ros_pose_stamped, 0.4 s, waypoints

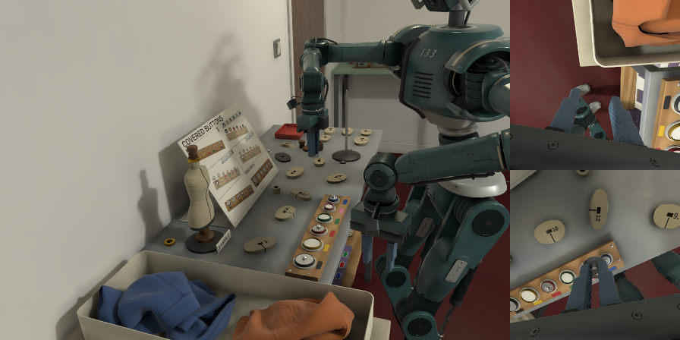R 405 -37 182, 0 -1 -100, -62 -79 0, 11. L 341 419 103, -1 -1 -100, 76 -65 0, 40. Base. Camera 585 1156 661, 0 -91 -40, -100 3 -8
right_pose: {position: {x: 0.4054, y: -0.0372, z: 0.1822}, orientation: {x: 0.945, y: -0.326, z: 0.003, w: 0.002}}
right_gripper: {position: 0.0107}
left_pose: {position: {x: 0.3412, y: 0.4189, z: 0.1030}, orientation: {x: 0.909, y: 0.416, z: -0.004, w: 0.002}}
left_gripper: {position: 0.0397}
base: {forward: 0.0000, left: 0.0000, turn_left: 0.000}

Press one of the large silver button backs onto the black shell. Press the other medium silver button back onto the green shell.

right_pose: {position: {x: 0.4056, y: -0.0372, z: 0.1821}, orientation: {x: 0.945, y: -0.326, z: 0.003, w: 0.002}}
right_gripper: {position: 0.0003}
left_pose: {position: {x: 0.3413, y: 0.4191, z: 0.1028}, orientation: {x: 0.909, y: 0.417, z: -0.005, w: 0.001}}
base: {forward: 0.0064, left: 0.0093, turn_left: 0.201}
